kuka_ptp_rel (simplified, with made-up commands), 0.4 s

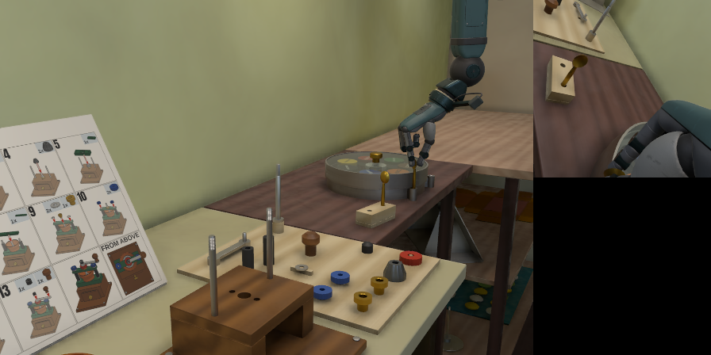R joints -30 53 129 -39 0, 425 226 957, 0 0 -100, 87 50 0, 0, tips 15 35 124, 16 54 126, 6 44 63. Torso joints 864. Base. Camera 160 1484 1250, 45 -86 -26, -89 -46 -1

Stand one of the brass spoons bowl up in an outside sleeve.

PTP_REL {A1 -0.01, A2 -0.08, A3 0.04, A4 0.04, A5 0.01}
GRIP(30.4)
SET_thumb({thumb_x -0.1, thumb_y -15.9, thumb_z 0.2})
SET_index({index_x -1.4, index_y 21.2, index_z -0.6})
SET_middle({middle_x 0.0, middle_y -1.2, middle_z 8.5})
